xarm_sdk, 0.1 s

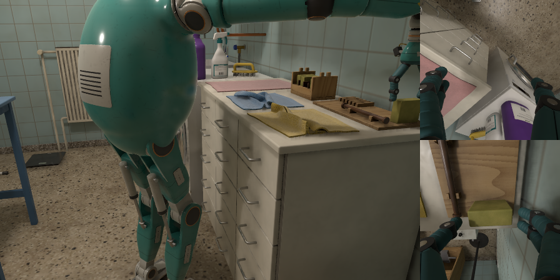R 326 -759 951, 1 0 -100, 81 -59 1, 88, tips 0 -53 145, 12 52 147, -12 52 147. L 400 272 1030, 14 0 -99, 0 100 0, 126, tips 0 75 145, 12 -74 147, -12 -74 147. Base. Camera -716 -889 1133, 72 61 -34, 64 -77 -1
right.set_servo_cartesian([325.8, -758.7, 950.7, 179.5, -0.1, 54.0])
right.set_gripper_position(593)
right.move_thumb(0.0, -53.3, 145.5)
right.move_index(11.5, 51.6, 146.9)
right.move_middle(-11.5, 51.9, 146.8)
left.set_servo_cartesian([399.8, 272.1, 1030.4, 179.9, 8.1, -179.8])
left.set_gripper_position(850)
left.move_thumb(0.0, 75.1, 145.5)
left.move_index(11.5, -74.0, 146.6)
left.move_middle(-11.5, -74.0, 146.6)
base.move(0.0, 0.0, 0.0)

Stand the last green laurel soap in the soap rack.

right.set_servo_cartesian([325.8, -758.7, 940.7, 179.5, -0.1, 54.0])
right.set_gripper_position(595)
right.move_thumb(0.0, -53.5, 145.5)
right.move_index(11.5, 52.3, 146.7)
right.move_middle(-11.5, 51.9, 146.3)
left.set_servo_cartesian([399.8, 272.2, 1030.4, 179.9, 8.1, -179.8])
